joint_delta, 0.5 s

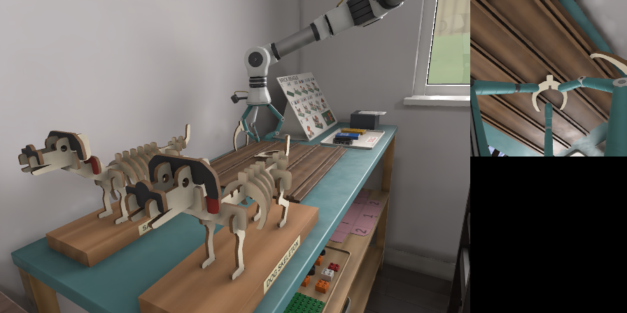R joints 64 79 -87 70 -87 67 -84, 444 -606 53, 0 0 -100, -28 -96 0, 40, tips 0 -26 168, 22 13 168, -23 13 167. Torso joints 458. Base. Camera 471 459 342, 6 -95 -29, -100 -4 -5

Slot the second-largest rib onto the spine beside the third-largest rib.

R480487494479508472490499t500500500i500500500m500500500 B500500500
